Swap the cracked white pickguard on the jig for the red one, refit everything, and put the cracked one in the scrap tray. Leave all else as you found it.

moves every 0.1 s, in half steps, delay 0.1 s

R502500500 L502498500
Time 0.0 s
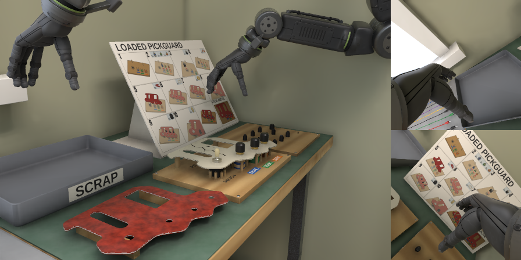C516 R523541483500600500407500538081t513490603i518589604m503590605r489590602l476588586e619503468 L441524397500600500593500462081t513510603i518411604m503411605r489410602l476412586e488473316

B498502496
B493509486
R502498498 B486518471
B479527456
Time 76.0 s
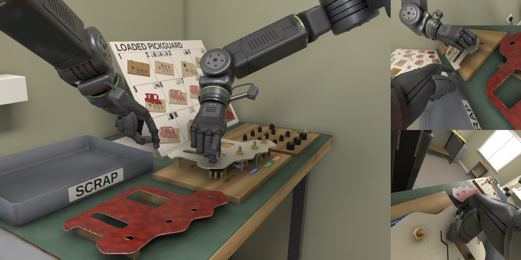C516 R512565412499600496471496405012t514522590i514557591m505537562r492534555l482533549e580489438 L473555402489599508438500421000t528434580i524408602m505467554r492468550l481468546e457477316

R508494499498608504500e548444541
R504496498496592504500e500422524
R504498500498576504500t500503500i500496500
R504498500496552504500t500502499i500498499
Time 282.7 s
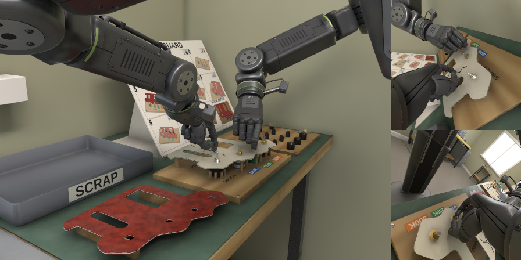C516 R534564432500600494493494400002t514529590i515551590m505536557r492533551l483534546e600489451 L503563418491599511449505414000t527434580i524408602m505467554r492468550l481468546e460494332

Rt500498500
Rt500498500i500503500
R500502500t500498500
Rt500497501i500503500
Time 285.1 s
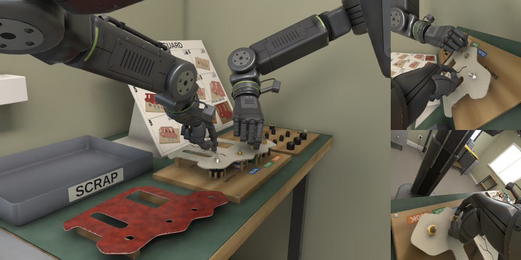C516 R534564432500600493505493400003t515528590i516551591m505536560r492533553l483533548e595489449 L503563418491599511449505414000t527434580i524407602m505467554r492468550l481468546e460494332

R502500502500576500500t500498500 Li499521504
R502498502502618500500e602478527
R502496500500638500500i500501500
R502498502500648500500i500502500m500500501r500500501l500500501e598448520
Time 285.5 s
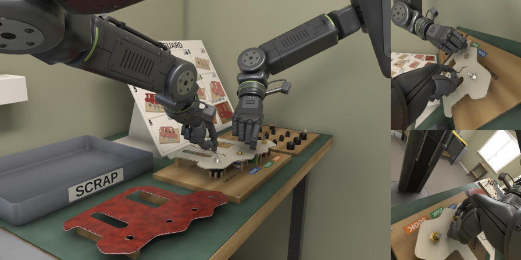C516 R534564432499600494479494402006t515526590i515553591m505536560r492533553l482533549e601488451 L503563418491599511449505414000t527434580i524408602m505467554r492468550l481468546e460494332

R502498502500642502500t500502501i500498501m500500502r500500502
R502498502498606504500t500502500i500498500
R502496500497556506500t501505498i501495498m500500499r500501499l500500499 Li500520503
R500496496498484504500t501508496i501493496m500500497r500500497l501500498e508522499
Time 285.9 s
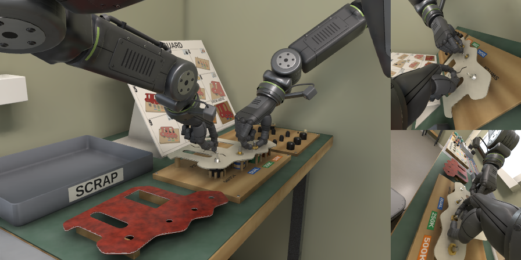C516 R534564433496600498416495445005t515527590i515552591m505536562r492533555l482533549e612479454 L503563418491599511449505414000t527434580i524408602m505467554r492468550l481468546e460494332

R498496496498422500500i501493496
R498498496498380500500t501508497m500500497r500500498l501501498e451570489 Li500521504
R498500498498360500500t501509496i501493497m500500497r500500498l501500498 Li500522504
R498500496496354502500r500500498l500500498e388540474
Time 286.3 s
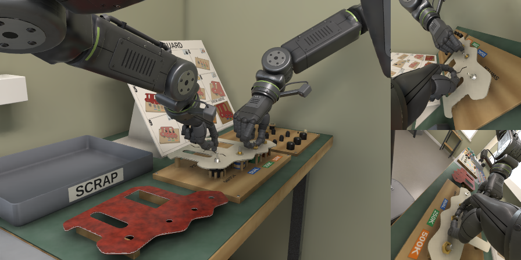C516 R534564433497600496434495425003t515528590i515551590m505536559r492534552l482533547e612484453 L503563418491599511449505414000t527434580i524408601m505467554r492468550l481468546e460494333

R500502496496360500500t501506497i501494498l500500499
R500502496496396500500t500502499i500498499m500500501r500500501l500500501
R500502498498446500500t500499500i500501500
R500502500500518500500t500498500e510498505
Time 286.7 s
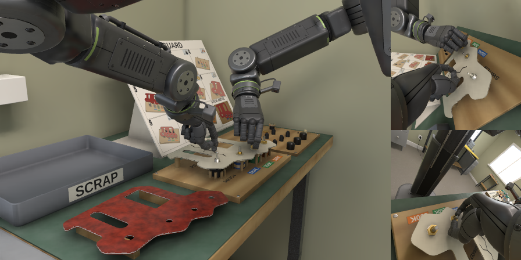C516 R534564432500600493505493400003t514528590i515551590m505536557r492533551l482533546e596489449 L503563418491599511449505414000t527434580i524408601m505467554r492468550l481468546e461494333

R500500500502578500500t500498500i500502500 Li499522505
R502498500502618500500
R502494500500638500500e616472524
R502496502500646502500e605454519 Li500521505
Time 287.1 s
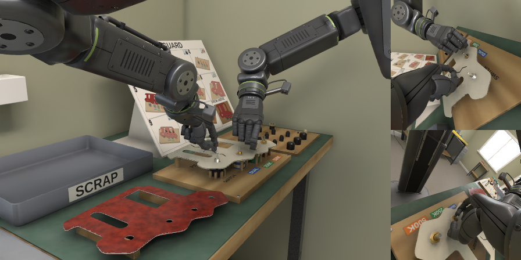C516 R534565432498600495470495405006t514526590i515553590m505536558r492534552l482533547e601489451 L503563418491599511449505414000t527434580i524408602m505467554r492468550l481468546e460494332

R502498502498642502500t500500501i500499502m500500505r500500504l500500503e563424515
R502498502498606504500t501502500i500500501r500500503
R500498500498556504500t501506498i501496499m500500502r500501501l500500501
R498496498498484502500t501510496i501492496m500500497r500500497l500500498
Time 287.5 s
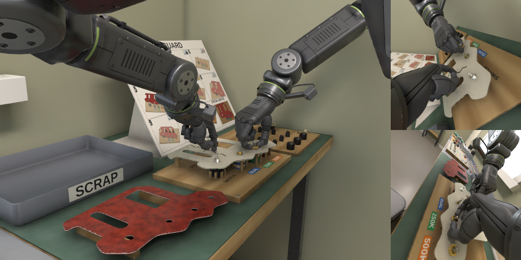C516 R534564433496600497417495445005t515526590i515553591m505536562r492534555l482533549e613480454 L503563418491599511449505414000t527434580i524408602m505467554r492468550l481468546e460494332

R498496496498424500500t501509496m500500497l501500498e489562493
R498498498498382500500t501509496m500500497r500500498l501500498
R498498500498360500500m500500497r500500498l501500498e415560481
R498500498496354502500i501493497r500500498e388542474
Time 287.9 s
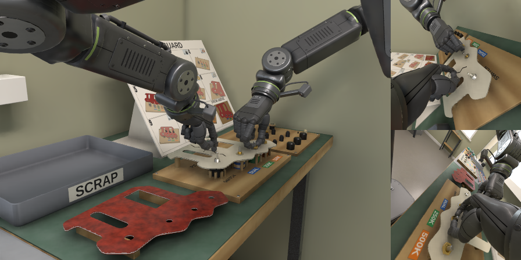C516 R534564432497600496441495420002t515528590i515550590m505536558r492534552l483533547e612484453 L503563418491599511449505414000t527434580i524408602m505467554r492468550l481468546e460494332

R498500498496358500500t500507497i501495498e373518469 Li500520504
R500500498496396500500t500502499i500498499m500500501r500500501
R500500498498446500500t500499500i500501500l500500501
R500500500500516500500t500498500e508494505 Li500520504
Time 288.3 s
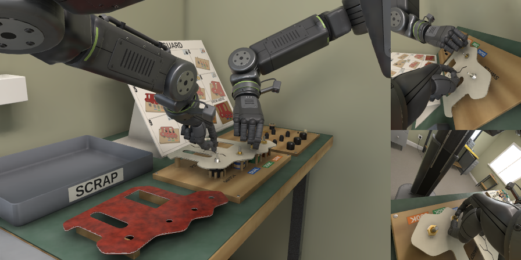C516 R534564432500600493504493400002t515528590i515551590m505536557r492533551l483533546e595489449 L503563418491599511449505414000t527434580i524408602m505467554r492468550l481468546e460494333

R500500500502576500500t500498500i500502500m500500501
R502498500502618500500t500498500e602478527
R502496500500638500500
R504498502500646502500e603452519
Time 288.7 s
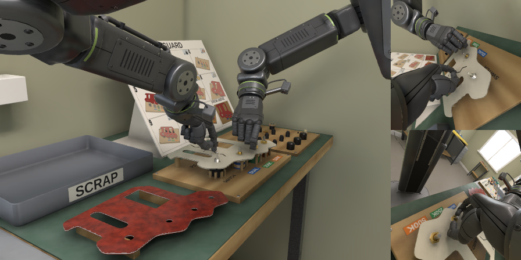C516 R534564432499600495470495405006t515526590i515553590m505536558r492533552l483533547e601488451 L503563418491599511449505414000t527434580i524408602m505467554r492468550l481468546e460494332

R502498504498642502500i500499501m500500504r499500504l500500503
R502498502498606504500t500502500i500500501
R500498500495556506500t500505498i500497499m500500502r500501501l500500502
R498496496498484504500t500509497i501494497m500500498r500500498l500500498e508522499
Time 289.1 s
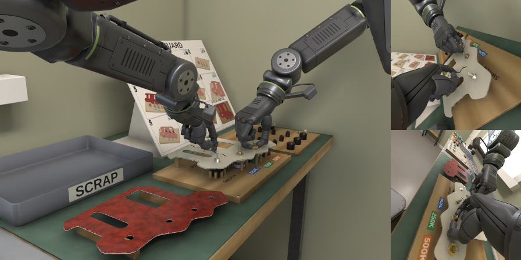C516 R534564433496600498417495445006t515526590i515553591m505536561r491533555l482533549e613479453 L503563418491599511449505414000t527434580i524408602m505467554r492468550l481468546e461494333

R498496496498422500500t500509496i501493496e484554494
R498498498500380500500i501494498m500500497r500500498 Li500520503
R498498498498360500500t501508497m500500497r500500498l501501498e411554483
R498500498496354502500r500500498
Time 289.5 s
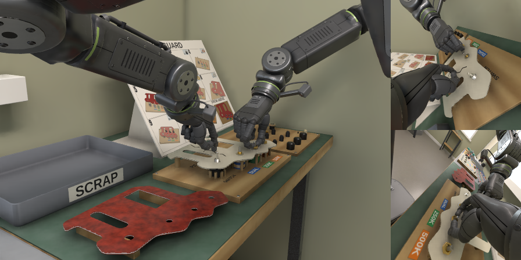C516 R534564432497600496441495419002t515528590i515551590m505536558r492534552l482533547e612484453 L503563418491599511449505414000t527434580i524408602m505467554r492468550l481468546e460494332

R498500496496360500500t501506497i501495498l500500499e375524469 Li499521504
R500500496496396500500t500502499i500498499m500500501r500500501l500500501 Li500520504
R500500498t500499500i500500499
Rt500498500i500501500l500500501
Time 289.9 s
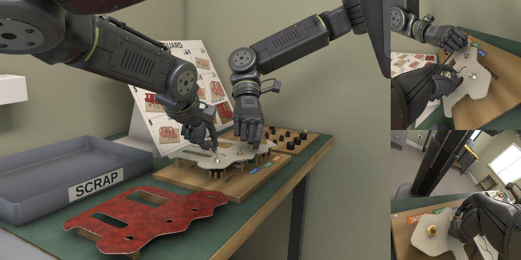C516 R534564432500600493504493400003t515528590i515551590m506536557r492533552l482533546e596489449 L503563418491599511449505414000t527434580i524408601m505467554r492468550l481468546e460494333

Rt500498500i500502500 Li499520505
Rt500498500i500503501
R500502500502498500500t499497500
Li500521505
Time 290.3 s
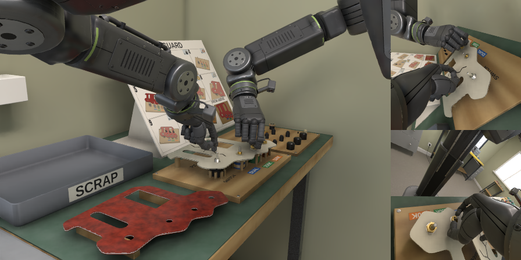C516 R534564432501600493511493401006t515526590i515553590m505536558r492533552l482533547e592489448 L503563418491599511449505414000t527434580i524407602m505467554r492468550l481468546e460494332

Ri500502500m500500501r500500501l500499501
R500500502500508500500t500501500i499500500m500500503r500500502l500500501
R500500502500544500500t500501500i499500501m500500503l500500501
R500498504500586500500m500501503l500500501e576490522
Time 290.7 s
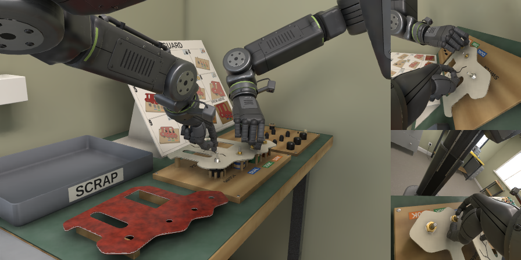C516 R534564432501600494511494401009t514524590i515555590m505536559r492533553l482533548e592489448 L503563418491599511449505414000t527434580i524407602m505467554r492468550l481468546e460494332

R502498502500622500500r500500501l500500501 Li499522504
R504496502500640502500r500500501e614470526
R504498502500646502500t500499500l501500501
R502498502500642504500t500502500i500497500
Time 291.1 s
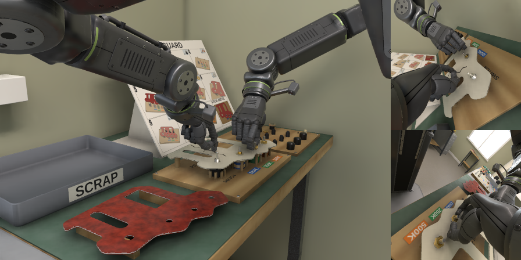C516 R534565433498600496452495412008t514525590i515555592m506537562r492533555l482533549e605487452 L503563418491599511449505414000t527434580i524408602m505467554r492468550l481468546e460494332

R502498502498604504500t500501500i500499500
R500496498495554506500t501504499i501496498m500500499r500500499e516464504
R498496496496482504500t501507497i501493496m500500497r500500498l500500498 Li500521504
R498498496498422500500t501509496i501492496r500500497e481552494
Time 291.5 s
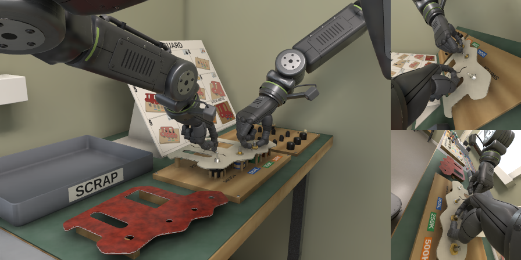C516 R534564433495600497415494448005t514527590i515552591m506537561r492533555l482533549e614479454 L503563418491599511449505414000t527434580i524408602m505467554r492468550l481468546e460494333

R498500496500380500500m500500497
R498500498498360500500m500500497r500500498l501500498
R498502496496354500500i501493498r500500498e386542474
R500502496496360500500t501505498i501495499l500500499e373520469
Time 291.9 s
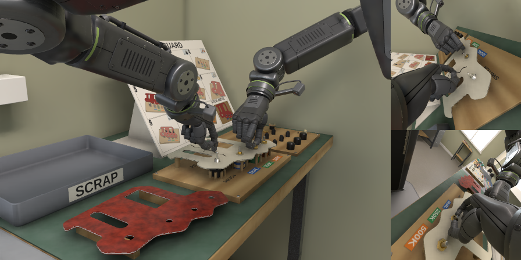C516 R534564433497600496449495414003t514528590i515551590m506537558r492533552l482533547e609487452 L503563418491599511449505414000t527434580i524408602m505467554r492468550l481468546e460494333

R500502498496396500500t500502499i500498499m500500501r500500501l500500501
R500502498498444500500t500499500i500501500
R502502500500516500500t500498500l500500501 Li500521505
R502500502502576500500i500501500e564488521
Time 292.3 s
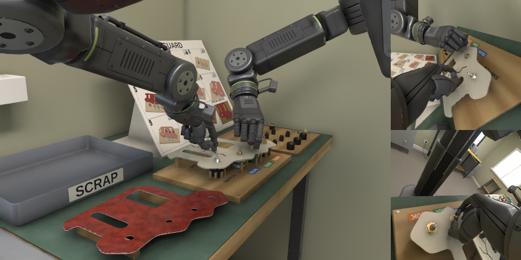C516 R534564432501600493507493401004t514527590i515552590m506537558r492533552l482533547e593489449 L503563418491599511449505414000t527434580i524408602m505467554r492468550l481468546e460494333

R502498502502618500500i500501500
R502496502500638500500e610464526
R504498502500646502500 Li500520504
R502498502498642502500t501502501i500499502m500500505r500501503l500500503
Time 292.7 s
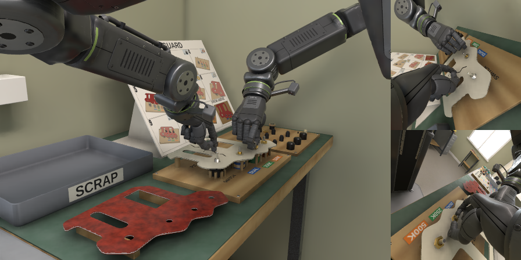C516 R534565433498600496452495412006t514526590i515553590m506537558r492533552l482533547e605487452 L503563418491599511449505414000t527434580i524408602m505467554r492468550l481468546e460494332

R502498502498606504500t501502500i500500501m500500504
R500496500495556506500t501505499i501496499m500500501r500501501l500500501 Li500520504
R498496496498482504500t501508496i501493496m500500497r500500497l501500498e506520499
R498496496498422500500r500500497
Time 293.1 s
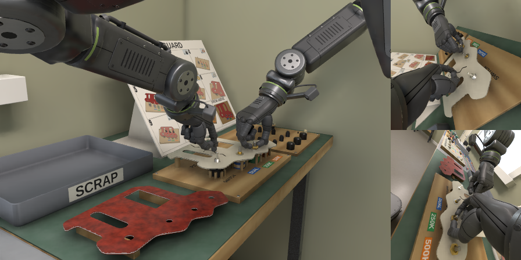C516 R534564433495600497415494448004t515528590i515552591m506537561r492534555l482533550e613478454 L503563418491599511449505414000t527434580i524408602m505467554r492468550l481468546e460494332

R498498496500380500500t501508496i501494497m500500497l501500498e449562489
R498498498498362500500i501494498m500500497r500500498l500500498
R498500496496354500500r500500498e384538474
R500500496496360500500t501506497i501495498
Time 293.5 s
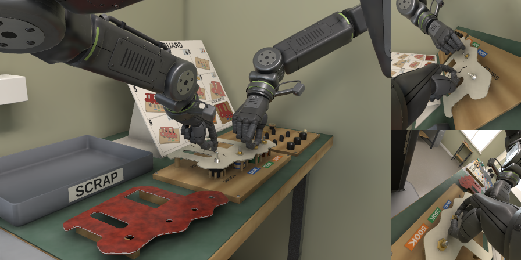C516 R534564433498600495458495410002t515529590i515551590m506537557r492534551l483533547e608486452 L503563418491599511449505414000t527434580i524408602m505467554r492468550l481468546e460494332

R500500496496396500500t500502499i500498499m500500501r500500501
R500500498498446500500t500499500i500501500l500500501
R500500500500518500500t500498500e510496505
R502500500502578500500i500502500 Li499520504
